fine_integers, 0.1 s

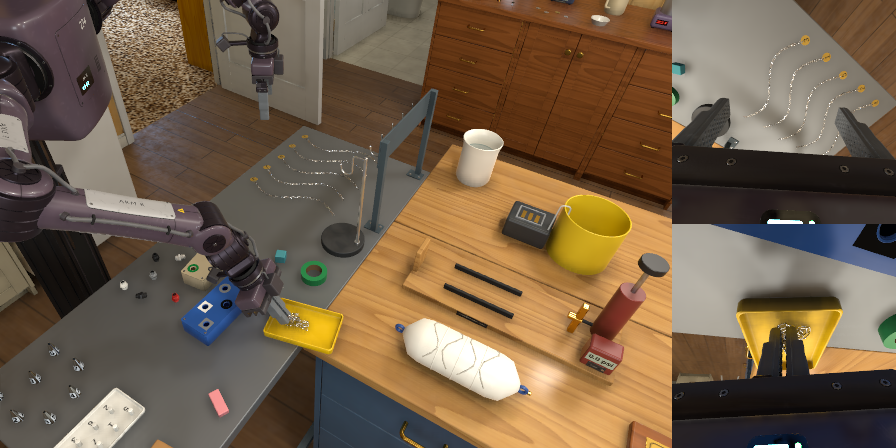R 562 -402 30, 48 -12 -87, 24 97 0, 4. L 510 48 278, 0 0 -100, 0 100 0, 110. Camera 612 -990 858, 6 72 -69, 100 -4 4
56157,-40154,2961,3186,26019,-887,396,50970,4841,27756,-15,-31400,-28,11000

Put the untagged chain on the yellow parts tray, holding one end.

56062,-40154,2750,3204,26016,-885,0,50954,4837,27754,-14,-31408,-13,11000
